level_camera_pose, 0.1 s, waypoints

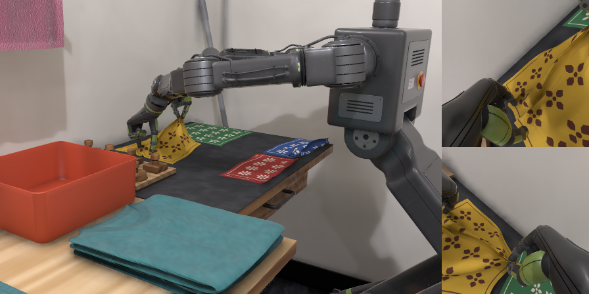R -131 340 1609, -1 100 -1, -91 0 41, 0, tips 16 38 123, 19 53 125, 7 45 63, -10 43 56, -22 42 51. L -229 409 1447, 2 100 -1, 79 -2 -61, 25, tips 15 -19 124, 15 -75 125, 6 -44 72, -10 -41 66, -21 -39 59. Base. Camera 1201, 1 27 96, 100 -2 0
R467585652499600499409500541000t500500500i500500500m500500500r500500500l500500500 L443602612502600499579498439025t500500500i500500500m500500500r500500500l500500500 B500500500

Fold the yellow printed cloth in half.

R467585652499600499409500541001t500513495i501486494m500500501r500499501l501500501 L444601613501600500579499439025t500501500m500500502
